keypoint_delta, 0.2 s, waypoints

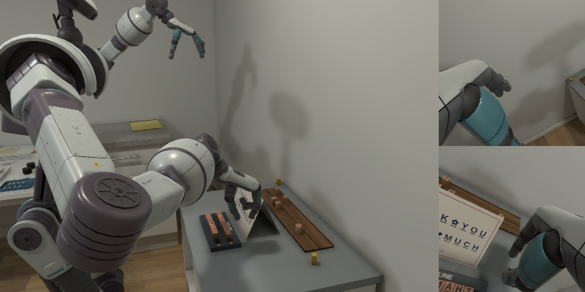R 60 498 886, 3 100 0, 100 -3 5, 11, tips 21 36 153, 23 81 155, 8 54 91. L -154 36 1559, 0 100 0, -97 0 -22, 119, tips 21 14 152, 30 -130 154, 6 -130 154. Base. Camera 619, -1 30 95, 100 3 0

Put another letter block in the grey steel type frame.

R561496481496500503504500493t500500500i500500500m500500502 L501500500 B500500500
